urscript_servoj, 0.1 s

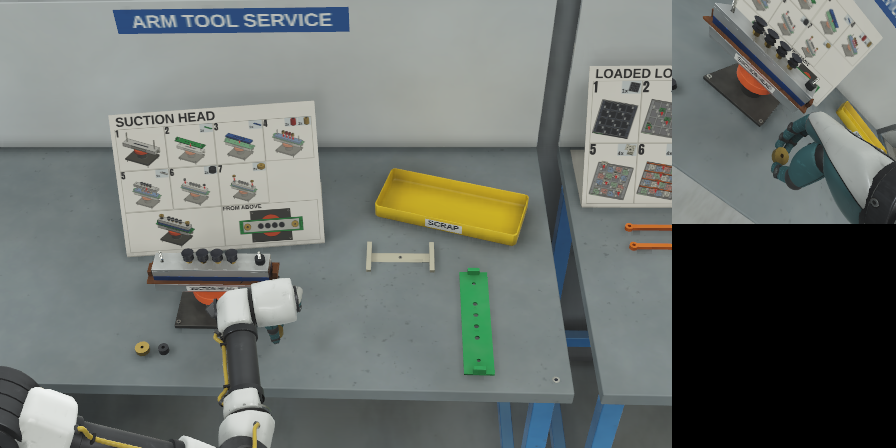R joints -2 56 103 54 -58 4, 447 -462 71, -1 0 -100, 99 12 -1, 20, tips 15 27 124, 24 62 125, 6 62 125, -10 43 55, -22 42 50. Torso joints 404. Base. Camera -596 -681 1379, 71 6 -70, 4 -100 -5
servoj([-0.0407, 0.9791, 1.7930, 0.9377, -1.0079, 0.0744])
rq_move(202)
set_thumb([0.015, 0.027, 0.124])
set_index([0.024, 0.062, 0.125])
set_middle([0.006, 0.062, 0.125])
set_ring([-0.010, 0.043, 0.055])
set_little([-0.022, 0.042, 0.050])
set_torso([0.404])
set_base([0.000, 0.000, 0.0000])

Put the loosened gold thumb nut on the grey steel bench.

servoj([-0.0548, 0.8602, 1.7499, 0.7613, -0.9873, 0.1632])
rq_move(241)
set_thumb([0.016, 0.040, 0.120])
set_index([0.023, 0.057, 0.124])
set_middle([0.006, 0.055, 0.123])
set_ring([-0.010, 0.042, 0.056])
set_base([0.000, 0.000, 0.0001])
